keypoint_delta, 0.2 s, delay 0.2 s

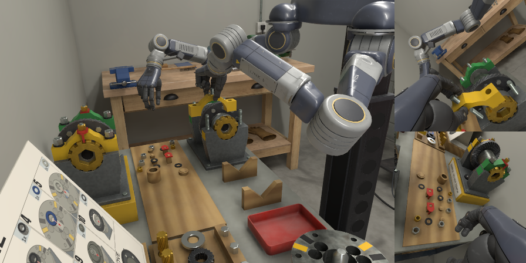R -181 356 1130, 0 100 0, -31 0 -95, 44, tips 15 17 125, 24 76 126, 6 76 125, -10 40 66, -21 39 59. L 38 270 892, -8 97 21, 24 22 -94, 22, tips 19 -48 121, 22 -85 127, 3 -84 129, -10 -40 66, -21 -39 60. Base. Camera 505, -2 39 92, 100 5 0

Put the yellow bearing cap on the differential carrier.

R500500500t500500500i500500500m500500500r500500500l500500500 L538502535496496518504502490t502476486i500514499m501512498l501500500 B500500500
